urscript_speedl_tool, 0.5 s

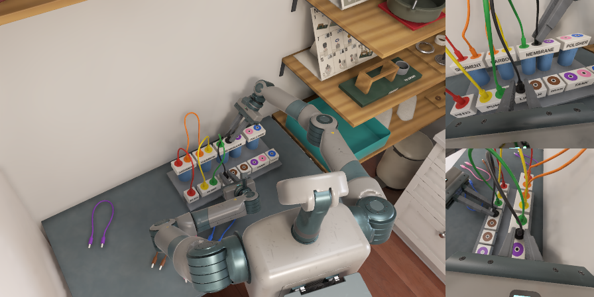R 82 1410 1190, -51 79 -33, -55 0 84, 23. L 62 1484 1039, -36 46 81, 91 -1 41, 23. Base. Camera 1559, 3 78 62, 100 -3 0

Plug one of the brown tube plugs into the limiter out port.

speedl(in_tool([0.048, -0.009, -0.130, -0.07, -0.08, 0.10]), a=5) # right
rq_move(209) # right
speedl(in_tool([0.032, -0.004, -0.134, -0.05, -0.13, 0.04]), a=5) # left
rq_move(209) # left
set_base([0.000, 0.000, 0.000])
